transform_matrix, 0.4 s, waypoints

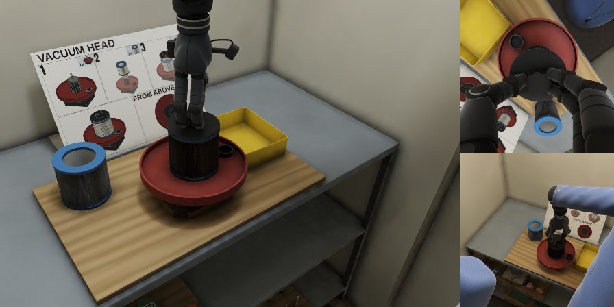R 745 -13 232, -1 -1 -100, -71 70 0, 32, tips 0 -28 176, 15 26 177, -15 27 177. Base. Camera 116 386 679, 63 -50 -59, -59 -80 5
matrix: -0.704 -0.710 -0.007 0.745 -0.710 0.704 -0.005 -0.013 0.009 0.001 -1.000 0.232; gripper: 0.032; thumb: 0.000 -0.028 0.176; index: 0.015 0.026 0.177; middle: -0.015 0.027 0.177
base: 0.000 0.000 0.000

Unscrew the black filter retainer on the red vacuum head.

matrix: 0.019 -1.000 -0.005 0.746 -1.000 -0.019 -0.003 -0.010 0.003 0.005 -1.000 0.233; gripper: 0.017; thumb: 0.000 0.000 0.164; index: 0.015 0.006 0.170; middle: -0.015 0.005 0.170
